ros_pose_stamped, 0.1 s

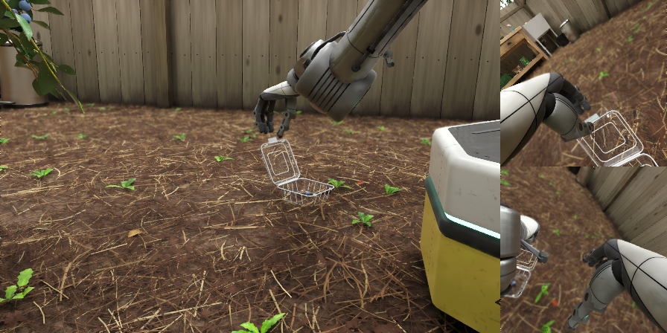R 621 -77 346, 0 0 -100, 100 0 0, 104, tips 9 -10 133, 25 112 135, 7 113 135, -11 113 131. L 749 119 167, 16 5 -99, -95 -27 -17, 23, tips 15 -31 134, 25 -70 136, 6 -71 135, -11 -71 131. Camera -268 798 407, 83 -49 -27, -51 -86 1
right_pose: {position: {x: 0.6213, y: -0.0769, z: 0.3460}, orientation: {x: -0.707, y: -0.707, z: 0.001, w: 0.000}}
right_gripper: {position: 0.1037}
right_thumb: {thumb_x: 0.0088, thumb_y: -0.0099, thumb_z: 0.1331}
right_index: {index_x: 0.0249, index_y: 0.1122, index_z: 0.1349}
right_middle: {middle_x: 0.0065, middle_y: 0.1127, middle_z: 0.1354}
right_ring: {ring_x: -0.0114, ring_y: 0.1131, ring_z: 0.1314}
left_pose: {position: {x: 0.7490, y: 0.1190, z: 0.1665}, orientation: {x: -0.794, y: 0.602, z: -0.048, w: 0.069}}
left_gripper: {position: 0.0235}
left_thumb: {thumb_x: 0.0153, thumb_y: -0.0309, thumb_z: 0.1339}
left_index: {index_x: 0.0252, index_y: -0.0703, index_z: 0.1356}
left_middle: {middle_x: 0.0064, middle_y: -0.0709, middle_z: 0.1351}
left_ring: {ring_x: -0.0111, ring_y: -0.0714, ring_z: 0.1315}

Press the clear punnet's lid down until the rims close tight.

right_pose: {position: {x: 0.6213, y: -0.0768, z: 0.3460}, orientation: {x: -0.707, y: -0.707, z: 0.001, w: 0.000}}
left_pose: {position: {x: 0.7568, y: 0.1215, z: 0.1524}, orientation: {x: -0.794, y: 0.601, z: -0.053, w: 0.070}}
left_gripper: {position: 0.0237}
left_thumb: {thumb_x: 0.0152, thumb_y: -0.0311, thumb_z: 0.1339}
left_index: {index_x: 0.0252, index_y: -0.0702, index_z: 0.1356}
left_middle: {middle_x: 0.0064, middle_y: -0.0710, middle_z: 0.1351}
left_ring: {ring_x: -0.0111, ring_y: -0.0715, ring_z: 0.1314}
